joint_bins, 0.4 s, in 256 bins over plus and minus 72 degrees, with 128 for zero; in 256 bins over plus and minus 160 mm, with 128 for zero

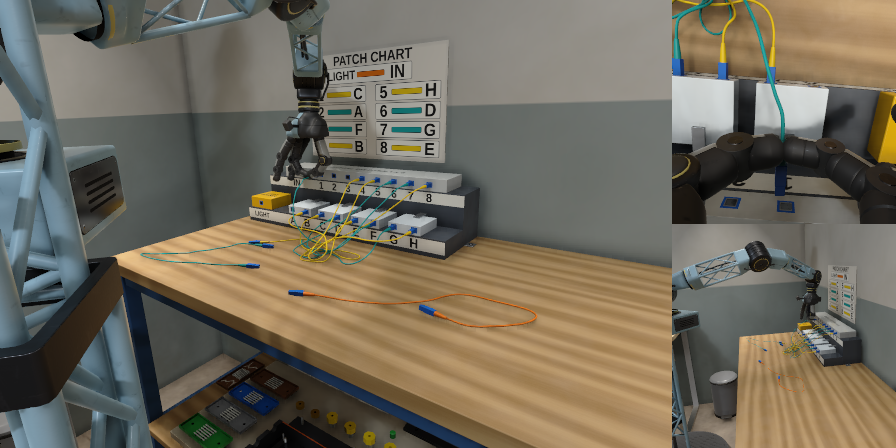R joints 51 70 48 57 -45 75 -52, 799 -432 150, -8 8 -99, 75 66 -1, 0, tips 0 -12 160, 30 95 176, 0 8 162, -30 94 176. Torso joints 596. Base. Camera -366 -271 347, 94 -19 -28, -21 -98 -4

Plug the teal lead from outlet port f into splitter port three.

138 124 129 139 131 122 126 0 128 128 128 128 128 128 128 128 128 128 128 128 128 128 128 128
